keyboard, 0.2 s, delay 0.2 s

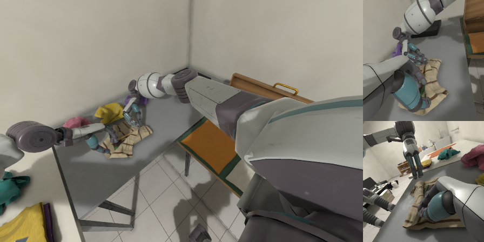R -260 559 482, 54 56 -63, -75 -1 -66, 0, tips 22 54 153, 31 65 155, 4 61 155. L -341 507 302, 26 96 -7, -19 -2 -98, 38, tips 21 -29 153, 30 -87 155, 6 -87 154. Base. Head -45 48. Camera 1408, 0 74 67, 100 0 0

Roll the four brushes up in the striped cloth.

L> d15 f5 s1 q6 j4
